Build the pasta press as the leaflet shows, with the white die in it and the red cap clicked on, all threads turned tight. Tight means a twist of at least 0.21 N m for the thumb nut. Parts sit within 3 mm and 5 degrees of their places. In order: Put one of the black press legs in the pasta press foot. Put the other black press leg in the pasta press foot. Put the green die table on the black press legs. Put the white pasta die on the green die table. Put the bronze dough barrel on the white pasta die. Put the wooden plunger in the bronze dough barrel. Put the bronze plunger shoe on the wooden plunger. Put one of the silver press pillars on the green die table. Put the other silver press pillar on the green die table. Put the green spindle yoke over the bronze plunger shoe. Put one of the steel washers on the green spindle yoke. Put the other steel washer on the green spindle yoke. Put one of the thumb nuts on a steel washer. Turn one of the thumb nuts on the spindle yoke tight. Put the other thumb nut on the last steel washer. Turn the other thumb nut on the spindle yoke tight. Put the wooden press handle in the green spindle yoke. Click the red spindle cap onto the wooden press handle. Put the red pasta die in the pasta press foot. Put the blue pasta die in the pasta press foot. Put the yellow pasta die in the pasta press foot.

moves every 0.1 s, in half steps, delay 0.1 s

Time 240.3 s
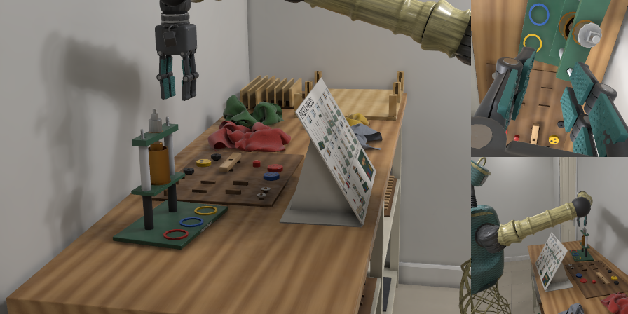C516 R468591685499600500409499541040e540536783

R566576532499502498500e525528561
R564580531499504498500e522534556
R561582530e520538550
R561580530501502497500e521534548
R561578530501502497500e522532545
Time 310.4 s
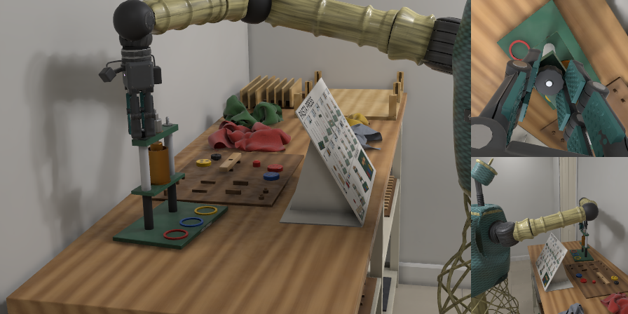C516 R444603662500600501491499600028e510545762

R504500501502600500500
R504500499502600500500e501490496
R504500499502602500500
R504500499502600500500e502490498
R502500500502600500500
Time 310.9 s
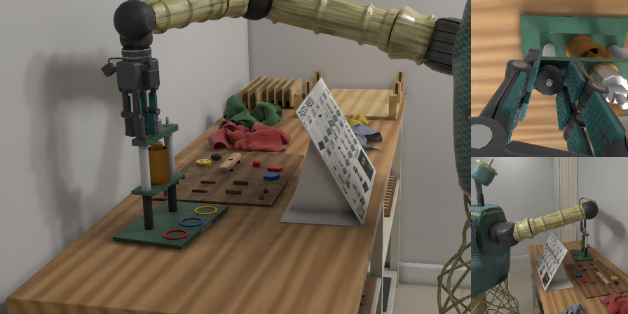C516 R444603662500600501576500565028e510542761

R502500500502588500500e501490496
R502500500502550500500
hold
hold
R502500500500456498510
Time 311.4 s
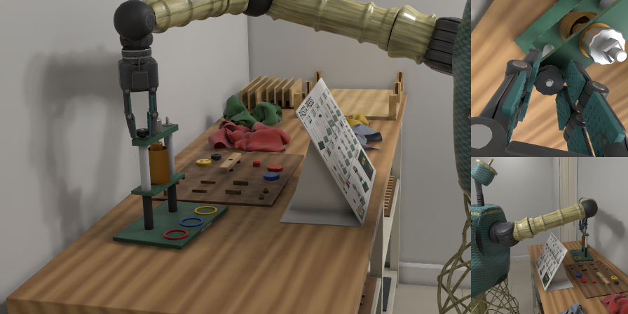C516 R444603662500600502598500520028e511541761

R502500500500412498500e499512504
R502500498500398500500
R500500498500398500500e496514501
R502500500502396498500
R502500500500396500500e496514501
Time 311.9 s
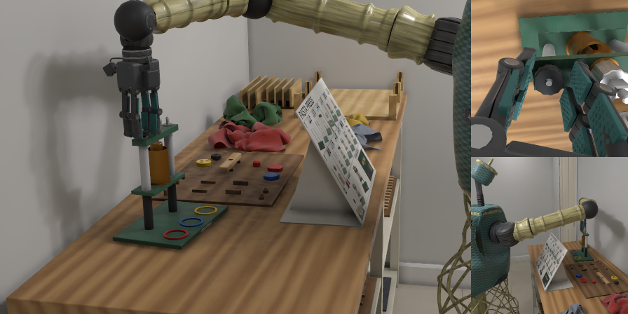C516 R444604662500600502553499585038e510544761

R500498498500396500500
R500498500500398500500e499514504
R502498500500398500500
R502500500500396498500e498512502
R502498500500398498500
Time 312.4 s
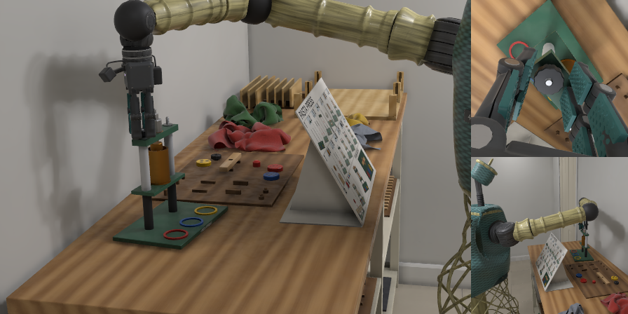C516 R444604662500600501458499591038e510547762

R502500498500398500500e498512502
R502500498500396500500
R500500500500398500500e498512502
R500498500500396500500
R502500500500398500500e498510500
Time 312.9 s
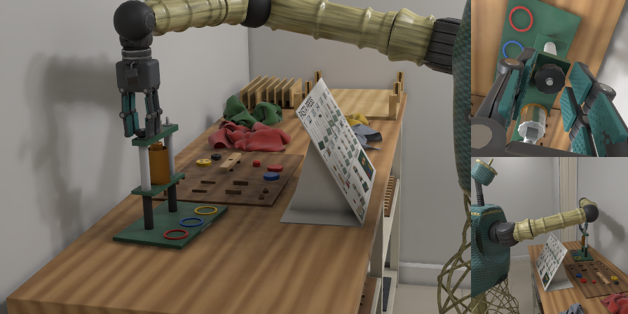C516 R444604662500600501401500517038e509549762

R502498498500422500479
R502500498500500500500
R502498498500570500500e500496498
R502500500500598500500
R502500500500602502500e502492502
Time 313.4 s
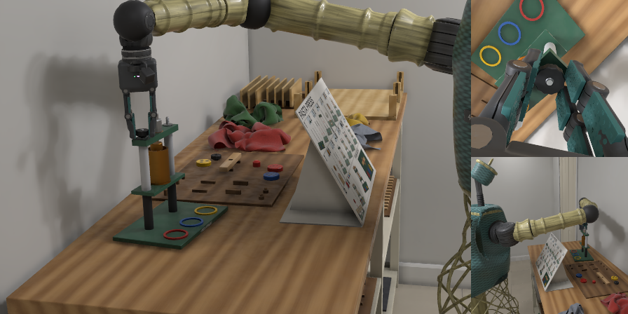C516 R444604662500600501400500509028e509549762

R502500500502602502500
R500500500500602500500e500496498
R500500500500600500500
R500500500502600500500e502492498
R500500500502602502500
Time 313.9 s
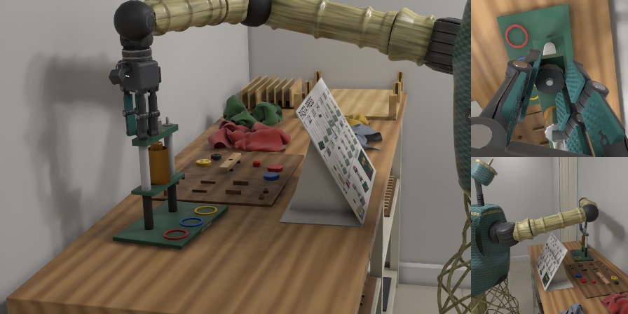C516 R444604662500600501450499587028e510547762

R500500500502596502500e502490498
R500500500502578502500
R500500500502562500500
R500500502502556500500e500498498
R500500502502556500500
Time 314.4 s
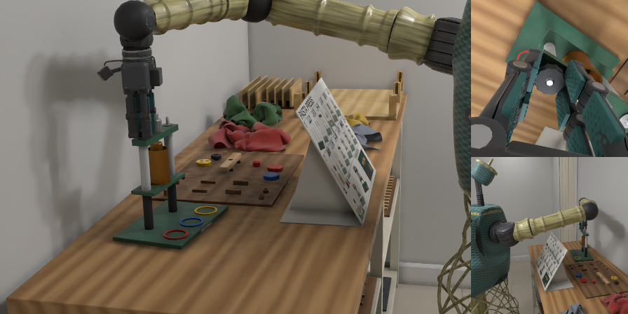C516 R444604662500600501523499597028e510545762

R500500502502556500500
R500500502502554500500
R500500502502554500500e499496496
R500500502502552500500
R500500502502540500500
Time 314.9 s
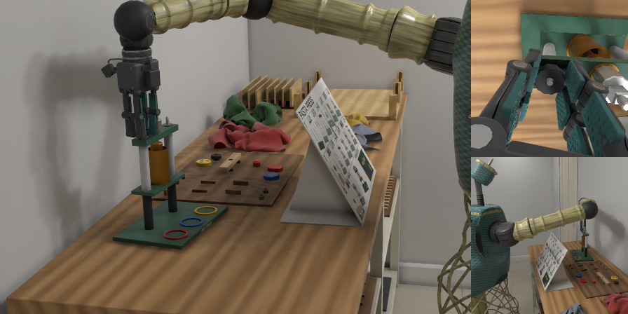C516 R444604662500600501567499574028e510543761

R500500500500486500500e500502500
hold
hold
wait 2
R500500500500500500500
hold
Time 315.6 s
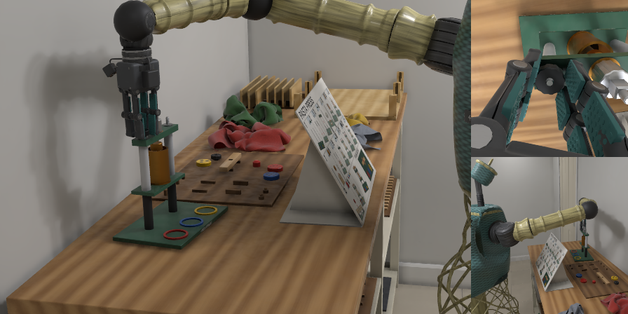C516 R444604662500600501567499574028e510543761

hold
hold
R500500500500500500510
R500500500500498500500
R500498500
R502498498500498500500
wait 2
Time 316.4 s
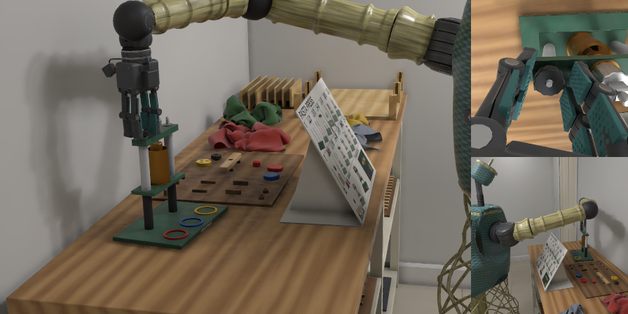C516 R444604662500600501566499575038e510543761

R502498500
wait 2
R500472500
R500442502
R506422513500494500500e510476508
R514420530500486500503e517480525
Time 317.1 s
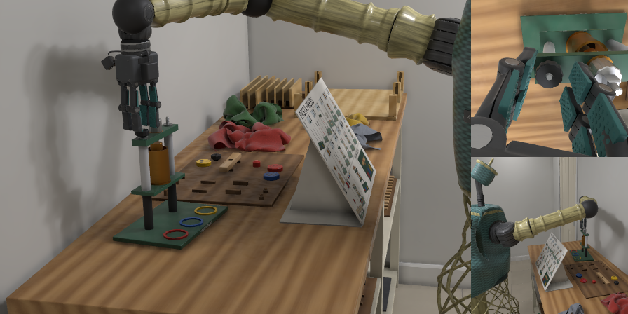C516 R444596662500600501566499575038e512539762

R519448560500478500500e526492550
R524480585502468500500e532508571
R528496598502464500500e538518584
R528500596500464500504e542522586
R530506594500464500500e544526581
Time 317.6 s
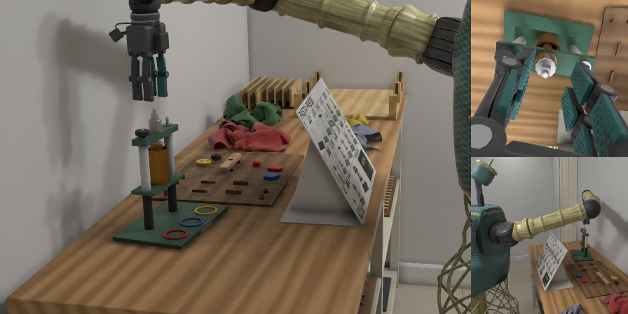C516 R449586683500600501544500590044e520541782

R530514594502464500500e545532579
R530526596502464498500
R528536595502464498500
R527544591500464500500
R527546589500466500500
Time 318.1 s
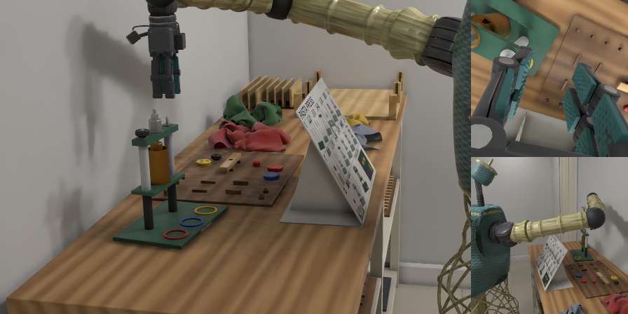C516 R456593709500600501511499599045e533551803

R529550588502468500500
R528550586502468500500
R526550585500466500500
R526550587500468500500
R528550586502468500500
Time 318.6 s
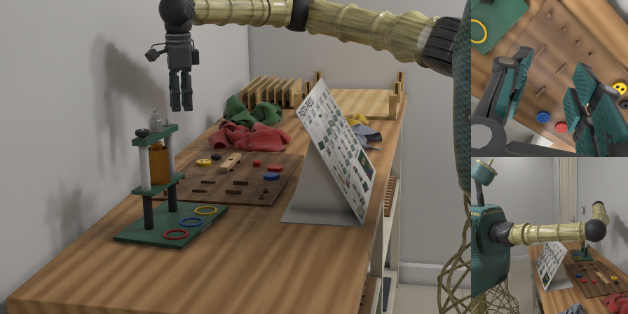C516 R463607733499600500479500598045e549562820

R528552586502466500500
R528552586502466500500
R526550587502468500500
R526550587500468500500
R526550587500468500500
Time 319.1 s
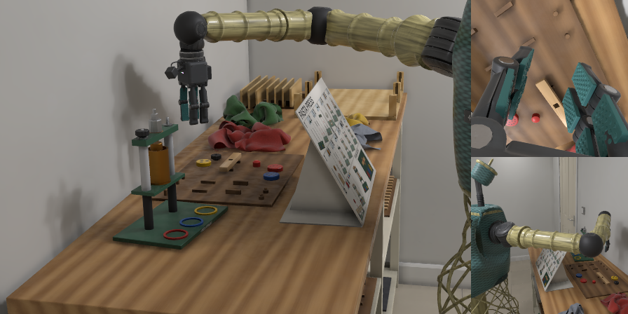C516 R469621758500600500449499586045e566574832

R528550586502468500500
R527550582502468500500e562530527
R528550584502466500500e564524525
R528550584502466500500
R528548584502468502500
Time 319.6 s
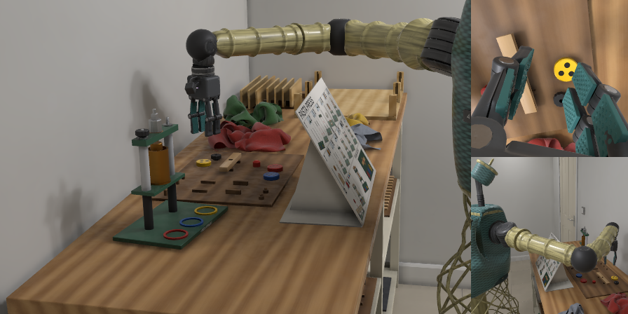C516 R475636783500600500425500566045e583583840

R527548580502468500500
R523546561502474500500
R517542539500482502500
R511528516
R506512499502498500500
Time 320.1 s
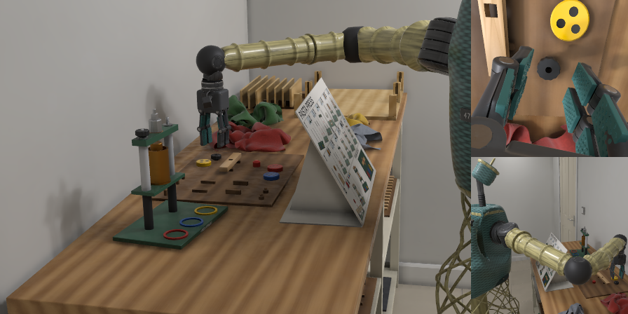C516 R480650801500600500412500547045e594587843

hold
R504496489
hold
hold
hold
